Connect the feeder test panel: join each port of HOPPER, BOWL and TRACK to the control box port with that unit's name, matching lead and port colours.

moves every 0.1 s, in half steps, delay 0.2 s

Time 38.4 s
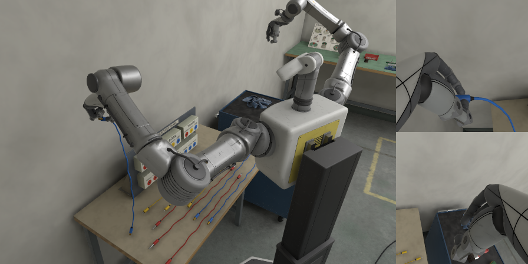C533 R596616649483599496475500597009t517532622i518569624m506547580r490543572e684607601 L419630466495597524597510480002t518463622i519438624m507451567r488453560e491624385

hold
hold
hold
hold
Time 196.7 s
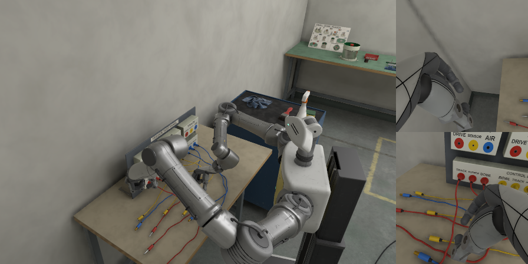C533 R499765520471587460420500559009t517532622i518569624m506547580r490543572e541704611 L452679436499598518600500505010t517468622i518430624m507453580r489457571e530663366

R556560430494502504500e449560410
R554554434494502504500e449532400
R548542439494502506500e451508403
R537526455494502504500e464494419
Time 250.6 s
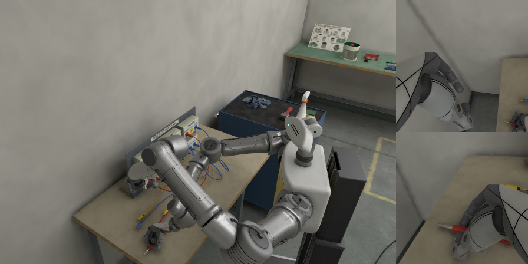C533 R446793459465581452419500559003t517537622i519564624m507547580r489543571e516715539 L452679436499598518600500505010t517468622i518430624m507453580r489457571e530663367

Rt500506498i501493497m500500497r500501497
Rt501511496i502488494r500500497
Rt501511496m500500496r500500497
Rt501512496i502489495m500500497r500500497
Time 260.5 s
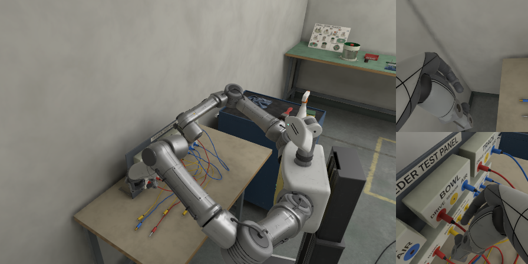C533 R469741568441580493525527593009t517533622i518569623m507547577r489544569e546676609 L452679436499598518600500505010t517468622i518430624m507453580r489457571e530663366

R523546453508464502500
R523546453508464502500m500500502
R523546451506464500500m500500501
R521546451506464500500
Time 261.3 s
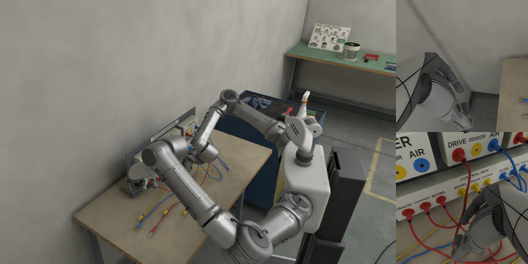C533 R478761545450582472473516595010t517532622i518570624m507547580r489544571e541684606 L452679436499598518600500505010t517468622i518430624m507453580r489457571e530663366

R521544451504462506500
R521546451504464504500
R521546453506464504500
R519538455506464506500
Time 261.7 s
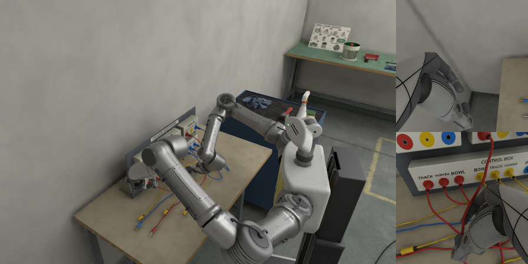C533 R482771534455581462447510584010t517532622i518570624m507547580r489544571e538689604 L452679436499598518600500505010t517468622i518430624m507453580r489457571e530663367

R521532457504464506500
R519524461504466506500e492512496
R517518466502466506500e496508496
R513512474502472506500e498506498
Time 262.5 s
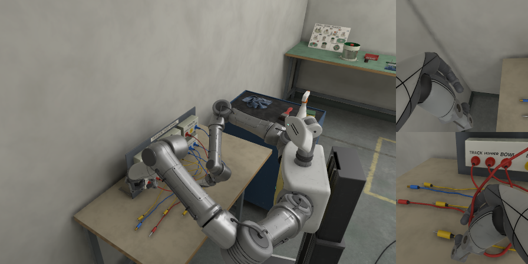C533 R489783517470581450414501551010t517532622i518570624m507547580r489544571e533696600 L452679436499598518600500505010t517468622i518430624m507453580r489457571e530663366

hold
hold
R496504496
R488510488
R481518479500502502500
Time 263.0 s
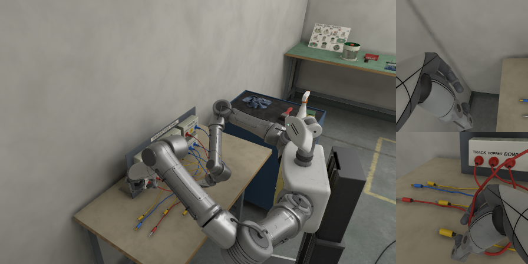C533 R489783517471581449413501549010t517532622i518570624m507547580r489544571e534696601 L452679436499598518600500505010t517468622i518430624m507453580r489457571e530663366

R477524473
R479524475
R485524482i500499499
R492522492
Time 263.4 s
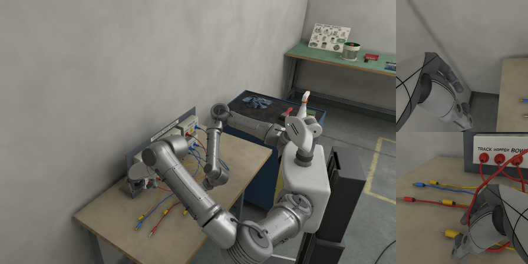C533 R485787513470581449414500550010t517532622i518570624m507547580r489544571e530700596 L452679436499598518600500505010t517468622i518430624m507453580r489457571e530663366

R498520498
R502514500
R504510502
hold
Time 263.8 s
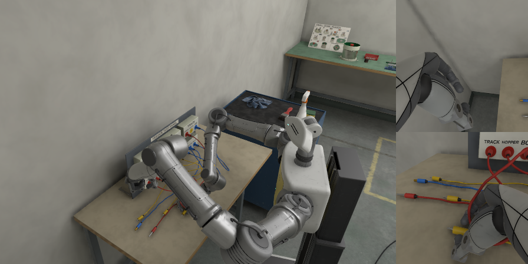C533 R483793510470581449413500550010t517532622i518569623m507547580r489544571e528705594 L452679436499598518600500505010t517468622i518430624m507453580r489457571e530663367

R502504502502502500500
hold
hold
Rt500501501i500499501
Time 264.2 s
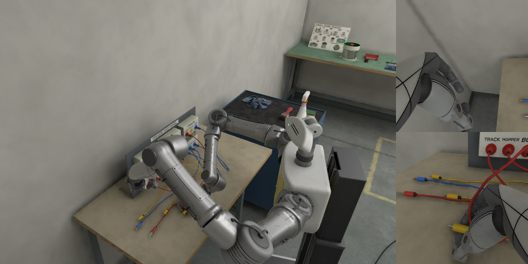C533 R483793510470581449414500551009t517533622i518569623m507547580r489544571e528706593 L452679435499598518600500505010t517468622i518430624m507453580r489457571e530663366

Rt500504501i500496501
hold
Rt501505500i501495500
Rt501505500i501494500
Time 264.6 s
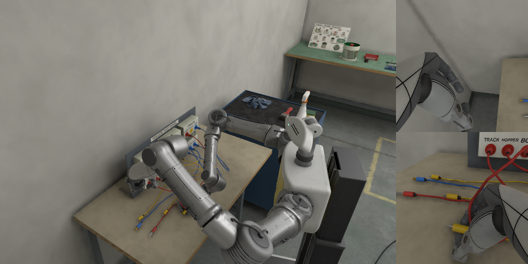C533 R483793510470581449414500551008t517533622i518568624m507547580r489544571e528706593 L452679436499598518600500505010t517468622i518430624m507453580r489457571e530663367

Rt501505500
Rt500501500i500499500
Rt501505498i501494497m500500499r500500499
Rt501510497i502489495m500500496r500500497
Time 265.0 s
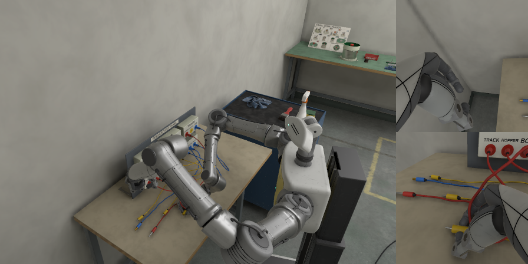C533 R483793510470581450414499551002t517538623i519564624m507547580r489544571e528706593 L452679436499598518600500505010t517468622i518430624m507453580r489457571e530663367

Rt501514495i502486493
Rt501513496m500500497r500500497
Rt501513496m500500497r500500497
Rt501513496m500500497r500500497
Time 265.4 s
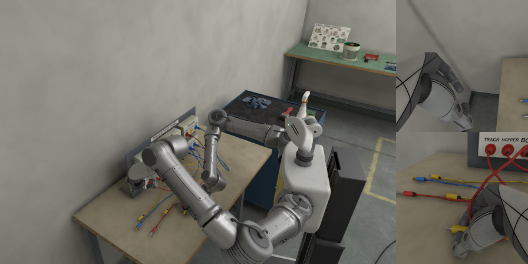C533 R483793510470581450414500551000t518538622i520563623m507547577r489544569e528706593 L452679436499598518600500505010t517468622i518430624m507453580r489457571e530663367

R502498502t501513496m500500497r500500497
R502490502t501513496m500500497r500501497
R502472504t501513495m500500497r500501497e502476500
R504454508500504500500t501509497i502491496m500500497r500501497e504460502
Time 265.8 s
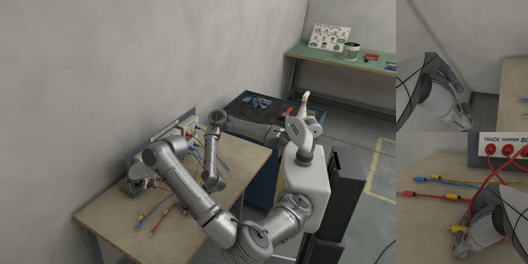C533 R483793510470581450414500551000t518539622i519563623m507547573r489544565e528706593 L452679436499598518600500505010t517468622i518430624m507453580r489457571e530663367

R509438522500512500500t500506498i501494498m500500497e512454512
R513430538500522500500t500506498m500501498r500501498e517448521
R516424554500530498500r500502499e523446523
R518420565500536498500t501508497i502492496m500501499e527444525
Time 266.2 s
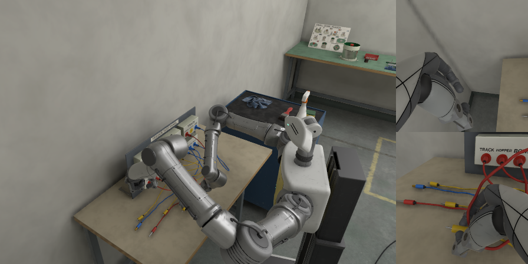C533 R483785512468581451416500554000t518538622i519563624m507547569r489545561e529698594 L452679436499598518600500505010t517468622i518430624m507453580r489457571e530663366

R520420569500540498500t501509497i502491496e529444525
R518420567500540498500t501511496i502489495e531446523
R518418567500540498500t501512496i501488494e533446521
R518418567500540498500t501513495i502487493e535450521
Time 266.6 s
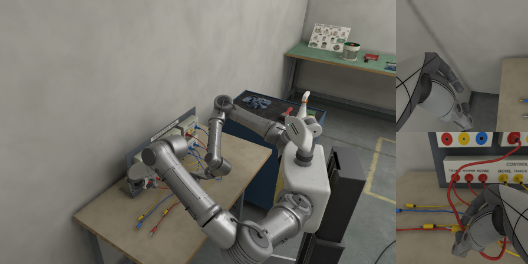C533 R486769525458581460432501573001t518538622i520563624m507549568r489547560e535686600 L452679436499598518600500505010t517468622i518430624m507453580r489457571e530663366

R518418569500540498500t501513495e539448521
R518422569500540498500t501513495i502488494
R518426571500540498500t501513495
R520438575500540498500t501513495
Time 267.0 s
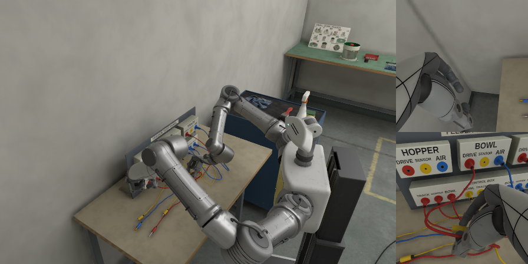C533 R489751540449582473456502590001t518538622i519562623m507549568r489547560e543675605 L452679436499598518600500505010t517468622i518430624m507453580r489457571e530663366

R520460583500540498500t501513495
R521480593500540498500t501513495
R523496601498540498500t501513495
R523504603498540498500t501513495e541508537
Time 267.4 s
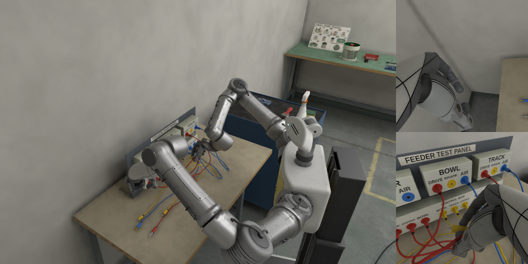C533 R493739559444582490487503599001t518539622i519562623m507549568r489547560e555668613 L452679436499598518600500505010t517468622i518430624m507453580r489457571e530663367

R523508603500540498500t501511496i502490495e539508533
R525508601500540498500t501512496i502488495e539512531
R525508601498540498500t501511496i502489495e541514531
R523506601500540500500t501510497i502491496
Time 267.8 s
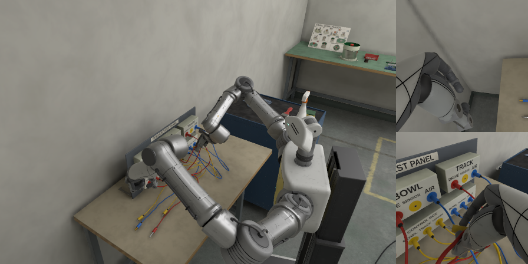C533 R497739578444583503512504599001t518538622i519562623m507549568r489547560e562670619 L452679436499598518600500505010t517468622i518430624m507453580r489457571e530663366

R523506601500540500500t500506498i501494497
R521508599500538498500
R513508590500534498500
R502508578500528500500
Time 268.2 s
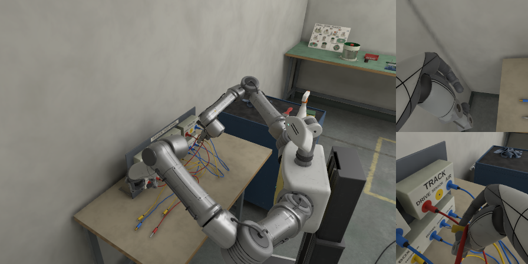C533 R502741600448584518541505591001t518538622i519562624m507549568r489547560e571672626 L452679436499598518600500505010t517468622i518430624m507453580r489457571e530663366

R486508560500516500500t501509497i501493497
R477508541500508500500t501511496i502492496
R477506525t501512496i502490496
R484502514t501513495i502489495
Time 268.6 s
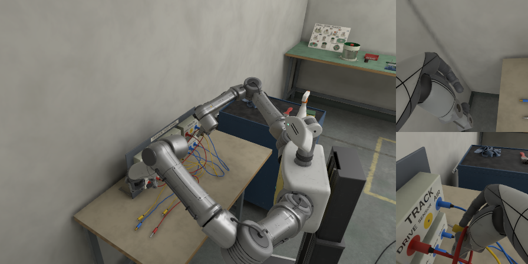C533 R502743617454584527558505581002t517537623i519562623m507549568r489547560e576676629 L452679436499598518600500505010t517468622i518430624m507453580r489457571e530663366

R494500506t502514495i502488495
Rt501515495i502489494
Rt501515495
Rt502515495i502489494
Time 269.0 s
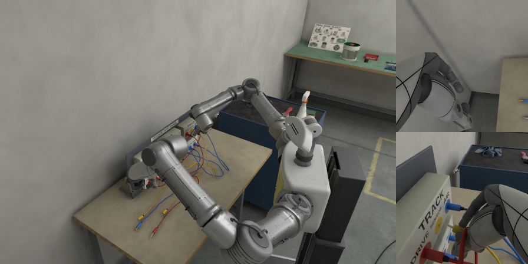C533 R498745621454584528559505580001t517537623i519561623m507549568r489547560e574677628 L452679436499598518600500505010t517468622i518430624m507453580r489457571e530663366

Rt501515494
Rt501515494
Rt501515494
Rt501515495
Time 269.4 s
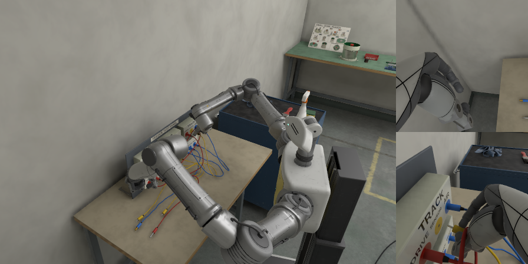C533 R498745621454584529559505580001t517537623i519561623m507549568r489547560e574677629 L452679436499598518600500505010t517468622i518430624m507453580r489457571e530663366

Rt501515495
Rt502515495
R502498500500494500500t502515494i502488494
R500496502500490500500t502515494
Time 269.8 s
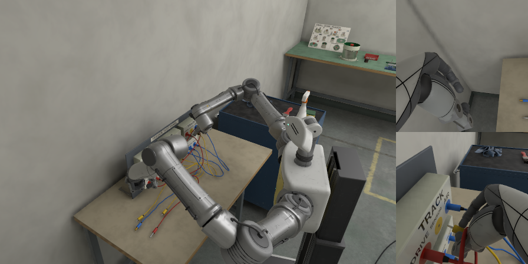C533 R498745621454584529559505580001t517537623i519561623m507549568r489547560e574677629 L452679436499598518600500505010t517468622i518430624m507453580r489457571e530663366

R498496504498482500500t501515494
R498494506498474500500t501515495
R498494506500474500500t501515495
R500494504500480500500t501515495
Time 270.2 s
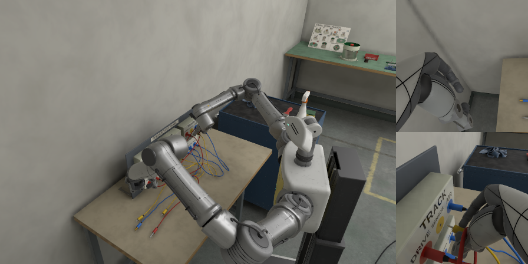C533 R497745622452584524552505585001t517537623i519561623m507549568r489547560e578676630 L452679436499598518600500505010t517468622i518430624m507453580r489457571e530663366

R500496502500488500500t501515494
Rt502515494
Rt502515494
Rt502515494
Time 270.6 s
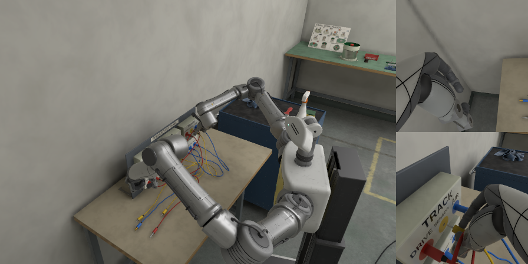C533 R497744622450585519542505590001t517538623i519561623m507549568r489547560e581676631 L452679436499598518600500505010t517468622i518430624m507453580r489457571e530663366

Rt501515494
R502498500498498498500t501515494
R502496500494498494500t501515494
R500496500490500490500t501515494e492492494
R498494502488500486500t501515494
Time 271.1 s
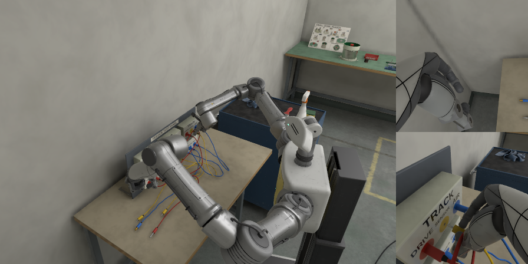C533 R497744622451585518542505591001t517538623i519561623m507549568r489547560e581676631 L452679436499598518600500505010t517468622i518430624m507453580r489457571e530663366

R496494502490498488500t501515494
R496496504494498492500t501515494
R496498506t501515494
R496498504t502515494
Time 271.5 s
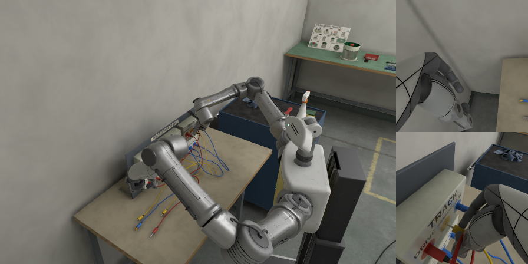C533 R496744623459590512543508590001t517538623i519561623m507549568r489547560e580675630 L452679436499598518600500505010t517468622i518430624m507453580r489457571e530663366

Rt502515494
Rt501515494
Rt502515494
Rt502515494
R502498502t502516494i503487494
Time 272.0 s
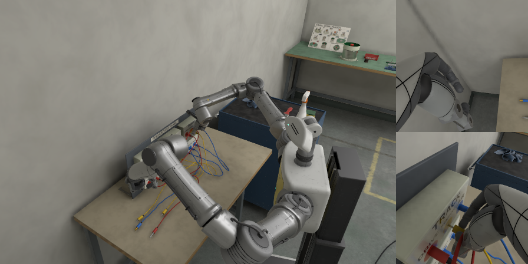C533 R495744623460591512543508590001t517537623i519561623m507549568r489547560e579675630 L452679436499598518600500505010t517468622i518430624m507453580r489457571e530663366

R498498504t503526487i505478486m500500501r500499501
R494498506t505537478i507469475
R488498508t505538478i506468474
R484500512t506539477r499501499
R482500511t506538477i508468474m500500499
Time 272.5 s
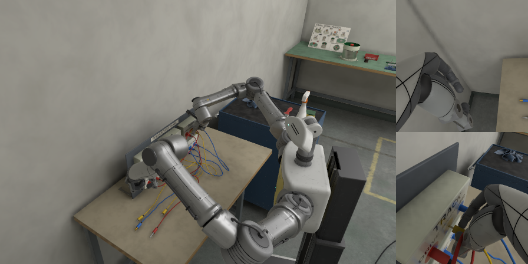C533 R494744624460591512543508590000t518538623i519560623m507548568r489546561e578676630 L452679436499598518600500505010t517468622i518430624m507453580r489457571e530663367

R480500513t506538477
R482500513t506538477
Rt505538478
R490500508t505538478
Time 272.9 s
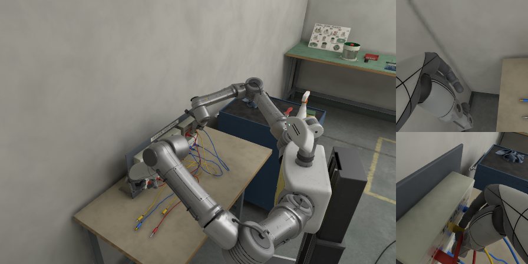C533 R493744625460591512543508590000t518538623i519560623m507548568r488547560e577676629 L453678435499598518600500505010t517468622i518430624m507453580r489457571e530663367

R492498508t505538478
R492498506t505538477
Rt505538477
R492498506t505538477
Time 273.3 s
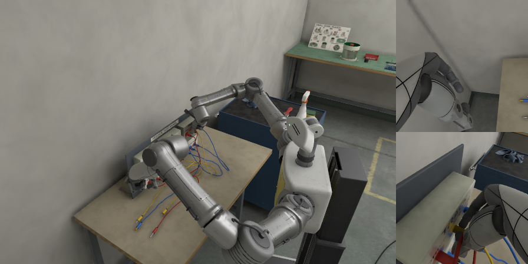C533 R493744625460591512543508590000t518538623i519560623m507548567r488547560e577676629 L453679435499598518600500505010t517468622i518430624m507453580r489457571e530663367

Rt505538477
Rt505538477
R496498504t504533482i506473480m500500502r501499501
R502498502t502516493i503488492m500499506r501498505
R504496500t500499498i500505499m500497508r501496508
R504494500t499494499i498509500m500500507r500499507
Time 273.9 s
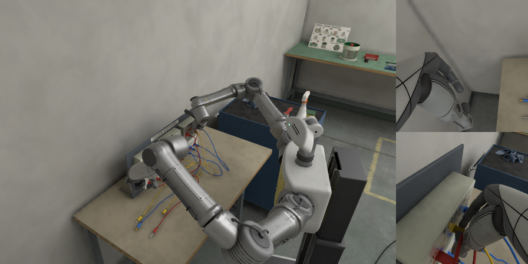C533 R493744625460591512543508590000t518538623i519560623m507548568r489547560e577676630 L452679435499598518600500505010t517468622i518430624m507453580r489457571e530663367

R508486496t499494500i498510501m500500507r500499506
R516476490t499495500i498506501r500500504
R523466479500492502500
R523462467500484502500
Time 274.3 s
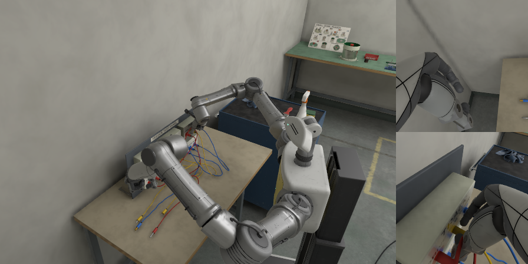C533 R493743625460591512543508590008t517533622i518568623m507547577r489544569e578675630 L452679436499598518600500505010t517468622i518430624m507453580r489457571e530663367

R511470448502476502500i500499500
R498482428502472502500
R483494409502472502500t500501500
R471500401500474504500e447490474
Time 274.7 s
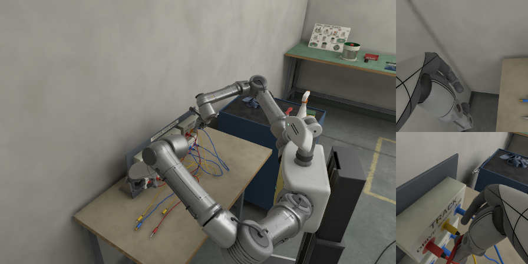C533 R497737619457590508533507594012t516530622i518570623m507547580r490543571e583673630 L453679436499598518600500505010t517468622i518430624m507453580r489457571e530663366

R467504397500474504500t500502500e439490468
R469506397502474504500e437494466
R469506395502472504500e435498464
R469504397500472504500e435498460
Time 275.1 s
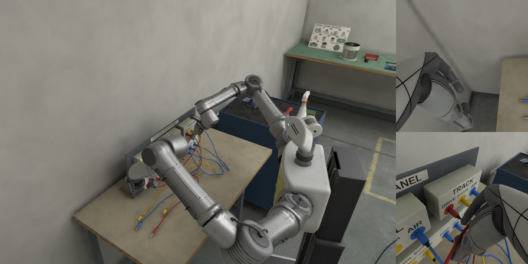C533 R491737598454589500514507599011t517531622i518569624m507547580r490543571e574671626 L452679436499598518600500505010t517468622i518430624m507453580r489457571e530663367

R467506397500474502500e433498456
R467506397500474504500
R467506399500474504500
R469506399500474504500
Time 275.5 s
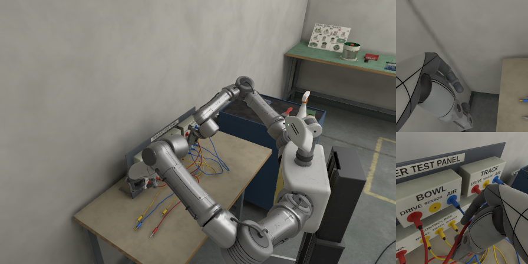C533 R484738575453588492494505600010t517532622i518569624m507547580r490543571e560670617 L452679436499598518600500505010t517468622i518430624m507453580r489457571e530663366

R469504397500472504500
R469504399500472504500m499500501
R469506399498474506500
R467506399498474506500e452506443
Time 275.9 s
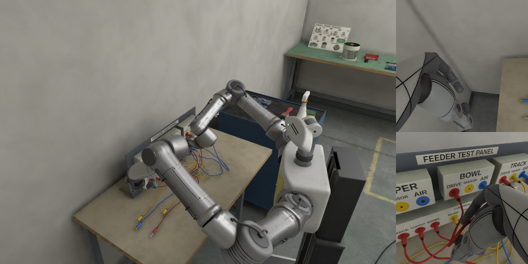C533 R476740552453587484474504597010t517532622i518569624m507547580r490543571e547670606 L452679436499598518600500505010t517468622i518430624m507453580r489457571e530663366

R467506399498474504500
R467504399498474504500
R467504401498472506500
R467504401498472506500
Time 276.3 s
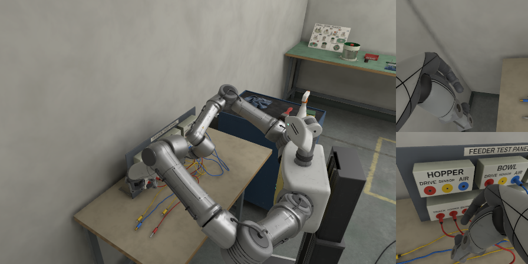C533 R468741527456586473454504589010t517532622i518569624m506547581r490543571e534672590 L452679436499598518600500505010t517468622i518430624m507453580r489457571e530663366

R471510405498474506500
R473518413500474506500
R478536433498474504500
R483556455498476504500
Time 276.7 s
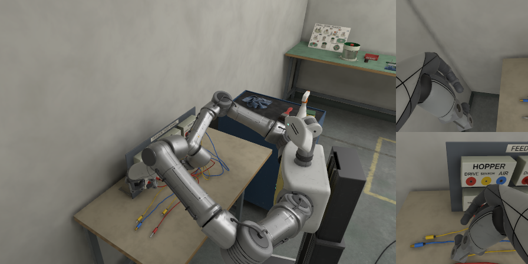C533 R461743508459584465439503579010t517532622i518569624m506547581r490543571e528675581 L452679436499598518600500505010t517468622i518430624m507453580r489457571e530663366

R489572472498476504500
R493582482496476504500
R494586486496476504500
R494588488498476504500
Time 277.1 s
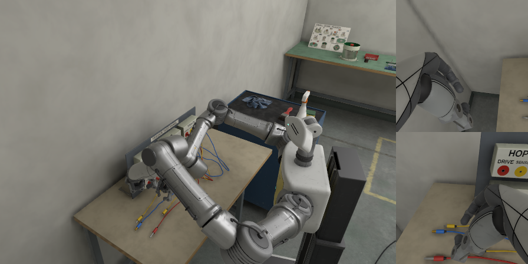C533 R457754495464583458426501567010t517532622i518569624m506547581r490543571e523683575 L452679436499598518600500505010t517468622i518430624m507453580r489457571e530663367

R494586488498476504500e492558502
R494580488498478504500
R496564494498484504500
R498544498498488502500
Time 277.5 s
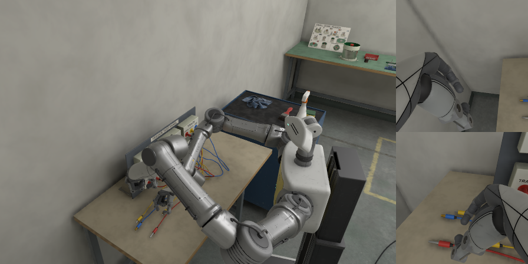C533 R456773491470582451415501552010t517532622i518569624m506547581r490543571e521696576 L452679436499598518600500505010t517468622i518430624m507453580r489457571e530663366

R500524500
R502506502
hold
hold
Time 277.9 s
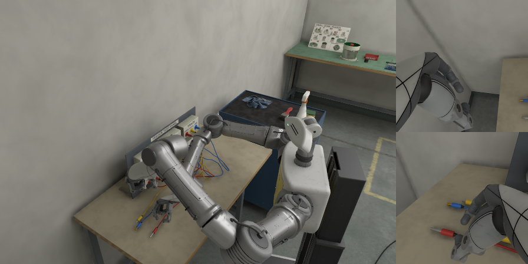C533 R455783489474581447410500544010t517532622i518569624m506547581r490543571e520703576 L452679436499598518600500505010t517468622i518430624m507453580r489457571e530663367

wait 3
R502498502
hold
hold
R496502496
R490510490
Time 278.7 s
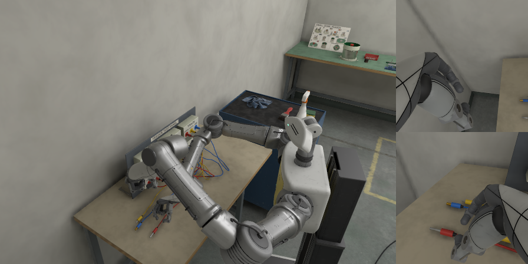C533 R455783489474581447410500544010t517532622i518569624m506547581r490543571e520703576 L452679436499598518600500505010t517468622i518430624m507453580r489457571e530663367

R485518480
R479524475
R479524475
R485524482
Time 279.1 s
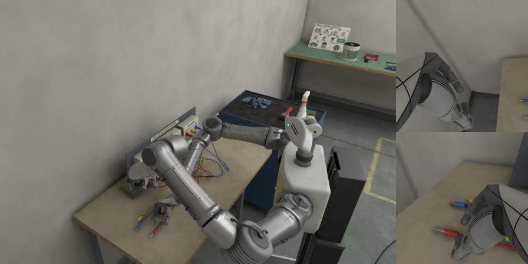C533 R452786486474581447410500544010t517532622i518569624m506547581r490543571e519706573 L452679436499598518600500505010t517468622i518430624m507453580r489457571e530663367

R494522492
R500520498
R502514502
R502508502
